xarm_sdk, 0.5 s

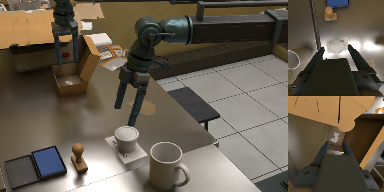R 866 -442 997, 0 0 -100, -100 2 0, 48. L 825 -47 1006, 26 0 -96, 0 -100 0, 80. Camera 1178 719 1595, -40 -75 -53, -89 45 3
right.set_servo_cartesian([866.4, -441.9, 997.0, 179.8, 0.3, -91.3])
right.set_gripper_position(512)
left.set_servo_cartesian([825.4, -47.2, 1005.9, -179.9, -15.3, -0.1])
left.set_gripper_position(850)

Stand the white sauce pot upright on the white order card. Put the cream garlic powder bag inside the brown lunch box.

right.set_servo_cartesian([866.4, -441.5, 1004.6, 179.8, 0.3, -91.3])
left.set_servo_cartesian([825.4, -47.3, 1013.4, -179.9, -14.9, -0.1])
